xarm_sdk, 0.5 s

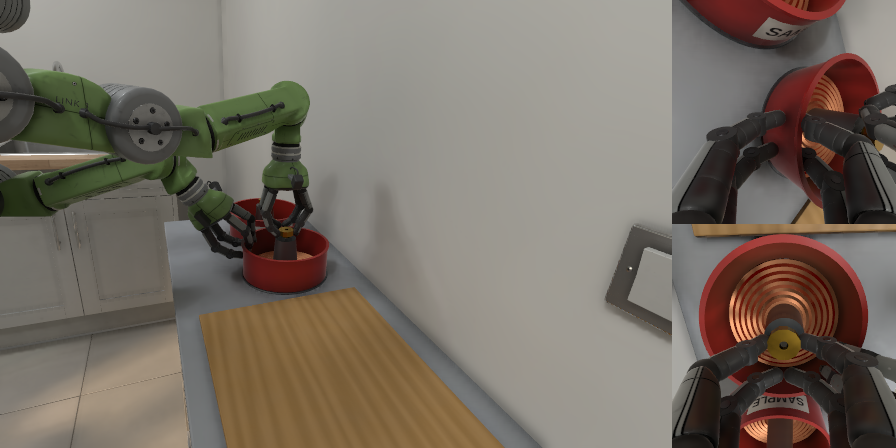R 559 154 982, 0 0 -100, -99 -11 0, 25, tips 18 -20 147, 18 21 147, -18 7 143, -18 -9 143. L 479 179 933, 62 2 -78, 73 -37 57, 4, tips 18 14 146, 18 -6 145, -18 -13 145, -18 6 146. Base. Camera 398 -603 1293, 32 88 -36, 94 -32 7
right.set_servo_cartesian([559.3, 154.3, 982.4, 179.7, 0.0, -83.8])
right.set_gripper_position(169)
right.move_thumb(18.3, -20.2, 146.5)
right.move_index(18.4, 20.9, 146.8)
right.move_middle(-18.4, 7.4, 142.8)
right.move_ring(-18.4, -8.7, 143.2)
left.set_servo_cartesian([479.1, 178.7, 932.9, 143.8, -14.2, 73.3])
left.set_gripper_position(29)
left.move_thumb(18.0, 14.0, 145.8)
left.move_index(18.4, -6.2, 145.2)
left.move_middle(-18.4, -12.8, 145.0)
left.move_ring(-18.4, 5.9, 145.8)
base.move(0.0, 0.0, 0.0)

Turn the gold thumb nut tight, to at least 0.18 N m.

right.set_servo_cartesian([575.8, 146.0, 982.4, 180.0, -0.3, -148.7])
right.set_gripper_position(72)
right.move_thumb(18.5, -17.6, 145.6)
right.move_index(17.4, 15.5, 145.4)
right.move_middle(-18.4, 15.9, 145.4)
right.move_ring(-18.4, -17.2, 145.6)
left.set_servo_cartesian([479.0, 178.3, 933.5, 143.0, -14.1, 73.5])
left.set_gripper_position(0)
left.move_thumb(19.0, 1.4, 140.6)
left.move_index(18.4, 16.3, 131.7)
left.move_middle(-18.4, 8.2, 135.1)
left.move_ring(-18.4, -11.3, 136.7)
base.move(0.0, 0.1, 0.0)
